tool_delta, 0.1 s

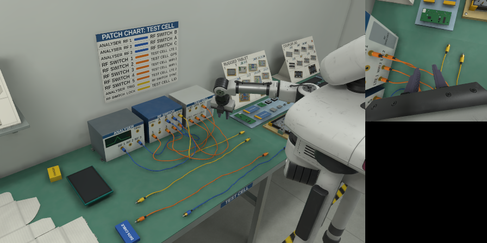R 225 742 1269, 17 91 39, 91 0 -42, 31. Base. Camera 1666, 1 52 85, 100 -2 0

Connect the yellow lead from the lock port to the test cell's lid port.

R507524520492500516500 B500500500
